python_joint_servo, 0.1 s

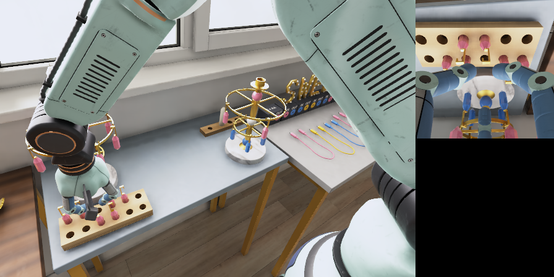R joints -46 37 100 -28 33 13, 390 374 112, 21 -1 -98, 54 83 11, 49, tips 0 -20 147, 16 9 147, -51 30 147. Torso joints 270. Base. Camera -16 363 574, 63 -46 -62, -54 -84 7
arm.servo_j([-0.808, 0.639, 1.738, -0.497, 0.577, 0.219])
arm.gripper.move(0.049)
arm.move_thumb(0.000, -0.020, 0.147)
arm.move_index(0.016, 0.009, 0.147)
arm.move_middle(-0.051, 0.030, 0.147)
torso.move(0.270)
base.move(0.000, 0.000, 0.000)

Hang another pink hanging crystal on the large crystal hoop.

arm.servo_j([-0.805, 0.652, 1.734, -0.503, 0.568, 0.224])
arm.gripper.move(0.050)
arm.move_index(0.017, 0.010, 0.147)
